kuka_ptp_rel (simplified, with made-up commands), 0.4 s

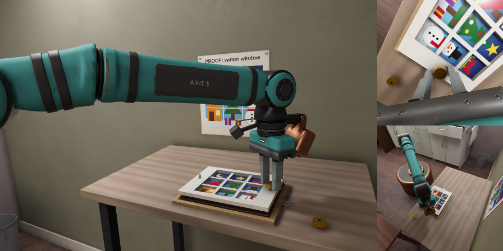R joints 43 33 65 0 82 2, 725 -630 51, 0 0 -100, 72 70 0, 33. Camera 93 -699 326, 90 39 -20, 39 -92 -6

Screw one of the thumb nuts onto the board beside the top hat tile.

PTP_REL {A1 -0.06, A2 -0.07, A3 0.17, A4 0.00, A5 -0.29, A6 -47.85}
